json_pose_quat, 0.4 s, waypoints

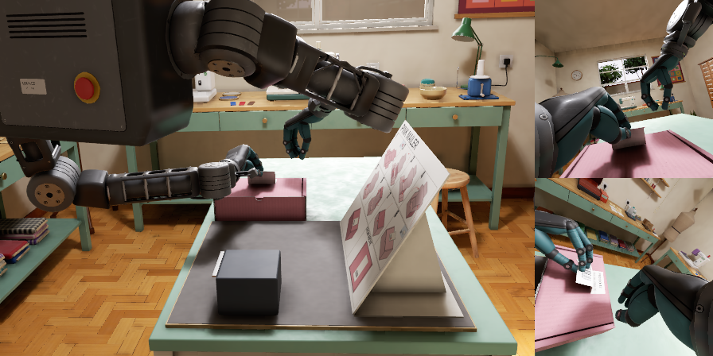R 607 -164 969, 1 2 -100, 33 95 2, 12, tips 15 34 124, 21 60 125, 4 61 125, -12 61 122. L 508 -88 946, 77 -21 -60, -64 -35 -69, 0, tips 14 -39 124, 20 -50 124, 4 -58 127, -13 -56 121. Base. Camera -751 -615 1362, 88 35 -31, 36 -93 -3
{"right": {"position": [0.607, -0.164, 0.969], "rotation": [0.003, 0.165, 0.986, 0.011], "gripper": 0.012, "thumb": [0.015, 0.034, 0.124], "index": [0.021, 0.060, 0.125], "middle": [0.004, 0.061, 0.125], "ring": [-0.012, 0.061, 0.122]}, "left": {"position": [0.508, -0.088, 0.946], "rotation": [0.167, -0.710, 0.545, -0.414], "gripper": 0.000, "thumb": [0.014, -0.039, 0.124], "index": [0.020, -0.050, 0.124], "middle": [0.004, -0.058, 0.127], "ring": [-0.013, -0.056, 0.121]}, "base": [0.000, 0.000, 0.000]}

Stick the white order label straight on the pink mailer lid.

{"right": {"thumb": [0.015, 0.033, 0.124], "index": [0.021, 0.061, 0.125], "middle": [0.004, 0.060, 0.126]}, "left": {"position": [0.503, -0.088, 0.935], "rotation": [0.164, -0.713, 0.545, -0.410], "thumb": [0.016, -0.051, 0.121], "index": [0.020, -0.048, 0.124], "middle": [0.004, -0.049, 0.124], "ring": [-0.013, -0.055, 0.121]}}
